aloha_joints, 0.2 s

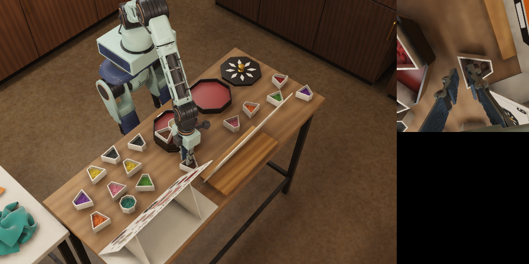R joints 28 47 4 96 -6 37 -102, 504 -215 46, -1 0 -100, 99 -15 -1, 20. Torso joints 412. Base. Camera 1196 -950 1479, -41 47 -78, 75 66 1
[0.483, 0.822, 0.078, 1.683, -0.096, 0.649, -1.775, 0.14, 0.412, 0.000, 0.000, 0.000]

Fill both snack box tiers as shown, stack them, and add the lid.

[0.486, 0.820, 0.081, 1.685, -0.094, 0.649, -1.776, 0.00, 0.412, 0.000, 0.000, 0.000]
